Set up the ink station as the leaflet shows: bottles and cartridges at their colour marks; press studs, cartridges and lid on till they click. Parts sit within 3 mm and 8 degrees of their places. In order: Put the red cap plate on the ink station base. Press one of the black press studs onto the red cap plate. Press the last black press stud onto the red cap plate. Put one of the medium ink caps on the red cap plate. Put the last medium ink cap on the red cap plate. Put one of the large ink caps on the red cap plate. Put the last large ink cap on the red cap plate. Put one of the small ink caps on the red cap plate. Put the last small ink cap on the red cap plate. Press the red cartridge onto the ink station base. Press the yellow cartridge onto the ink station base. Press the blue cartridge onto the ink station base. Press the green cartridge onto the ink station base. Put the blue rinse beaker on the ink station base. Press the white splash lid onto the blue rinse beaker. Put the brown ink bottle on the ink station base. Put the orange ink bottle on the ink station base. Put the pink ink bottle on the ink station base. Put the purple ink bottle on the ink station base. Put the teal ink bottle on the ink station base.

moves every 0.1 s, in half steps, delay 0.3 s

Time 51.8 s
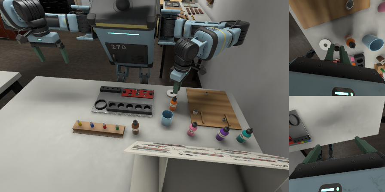C546 R394596401500600500400500510110e336564445 L537621380500600500442500418019e603564414

L392506520e410484432
L391510514e407484438
L392514510
L397520505
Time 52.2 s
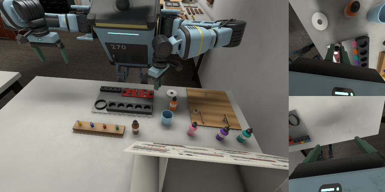C546 R394596401500600500400499510110e336564445 L514622385501600500442500418019e586559399

L405528502
L432534499
L462536499
L486524500500498502500
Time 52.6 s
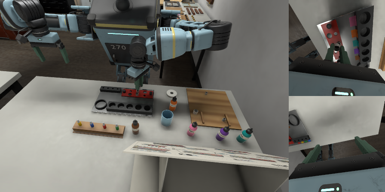C546 R394596401500600500400500510110e336564445 L492626387501600500442500418019e564559388

L496508499
hold
hold
L502510500
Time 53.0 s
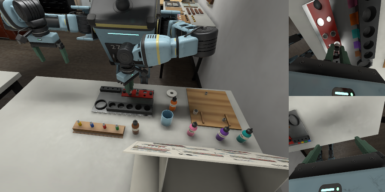C546 R394596401500600500400500510110e336564445 L484632387500600500443500418019e559562385

L502520498
L500524498
L500520500e496502498
Re500496502 L500512500e498500500
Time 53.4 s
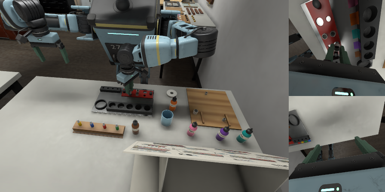C546 R394596401500600500400500510110e336564445 L484634387500600500443500418019e559563385

hold
hold
hold
L502502500500500500510
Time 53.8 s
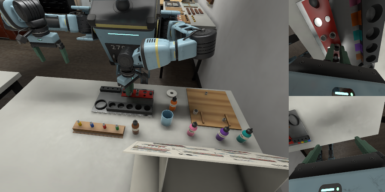C546 R394596401500600500400500510110e336564446 L484636387500600500443500418019e558564385

L502502500500500500507
L500502500
hold
hold
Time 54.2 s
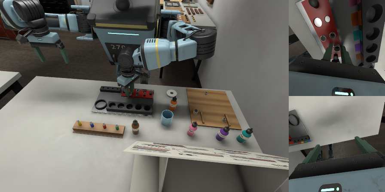C546 R394596401500600500400500510110e336564446 L484636387500600500443500418029e559564385

hold
hold
hold
hold
L500486500
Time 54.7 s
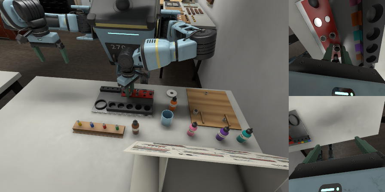C546 R394596401500600500400500510110e336564446 L484636387500600500443500418026e558564385

L502470500
L508450497
L519438494500500500510
L540434485
L566438476e563472530
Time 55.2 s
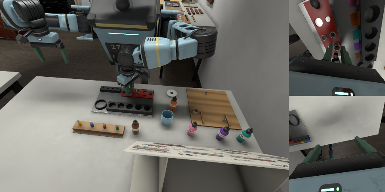C546 R394596401500600500400500510110e336564446 L484632387500600500443500418026e560561386

L582450470e576478538
L591464469500502498500
L593476468
L595482464
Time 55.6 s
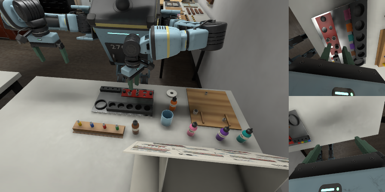C546 R394596401500600500400500510110e336564446 L497617382499600500443499418036e573555392

L597488464
L597494464e562510548
L597496464
L595498464
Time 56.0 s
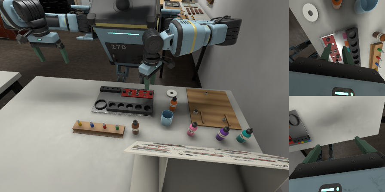C546 R394596401500600500400500510110e336564446 L518613375500600500442500418036e589558402

L595502466
L597508464
L597512464
L593518466e530514536
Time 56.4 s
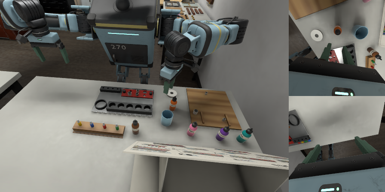C546 R394596401500600500400500510110e336564446 L536613368500600500442500418036e600561412

L587530469e522514529
L574540471e517514522
L551546482e511520511
L523540491e505516505
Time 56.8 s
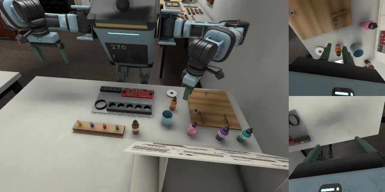C546 R394596401500600500400500510110e336564446 L556616361500600500442500418036e607565419

L508526497e502506502
hold
L500500500500502500500
hold
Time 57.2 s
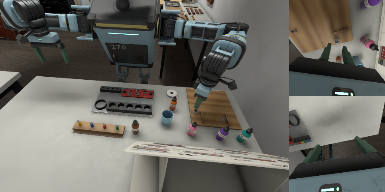C546 R394596401500600500400500510110e336564446 L565625358500600500442500418036e608568421

hold
L500514500
L500528502
L500538502
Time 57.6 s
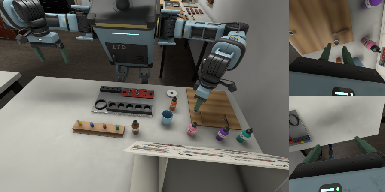C546 R394596401500600500400500510110e336564446 L565625358500600500442500419036e608568421

L502538500
L500534500
L500526500
L500516500
